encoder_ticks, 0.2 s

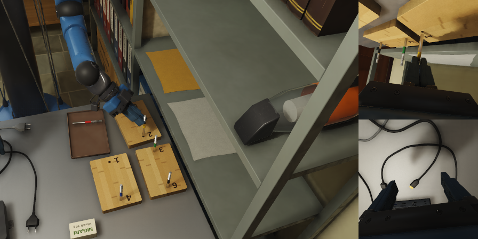R joints -6 21 85 0 -106 6, 558 -162 99, 0 0 -100, 0 100 0, 94. L joints -5 4 91 -46 -62 60, 588 310 100, 58 58 -58, -71 70 0, 7. Torso joints 733. Camera 1306 -16 1035, -55 36 -76, 42 90 12
1975,2288,3012,2048,843,2121,94,1988,2093,3084,1530,1341,2734,7,733

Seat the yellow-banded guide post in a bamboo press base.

1975,2288,3012,2048,843,2121,94,1989,2093,3076,1527,1348,2740,0,733
